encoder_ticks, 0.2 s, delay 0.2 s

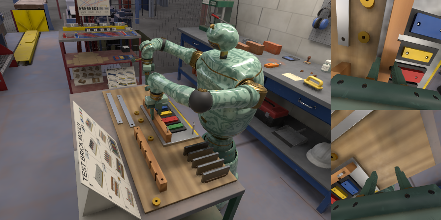R joints 116 67 -90 122 -120 121 31, 424 -301 992, 0 0 -100, -30 -95 0, 46. L joints 111 12 -99 94 -111 99 -39, 475 -4 924, 0 -1 -100, -100 0 0, 28. Torso joints 242. Base. Camera 818 854 1564, -35 -76 -54, -92 39 5
3370,2812,1022,3434,679,3430,2405,46,3316,2181,925,3122,780,3169,1605,28,242,0,0,2048

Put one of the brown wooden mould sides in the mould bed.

3370,2812,1022,3434,679,3430,2405,46,3315,2180,924,3122,780,3169,1606,40,241,0,0,2048
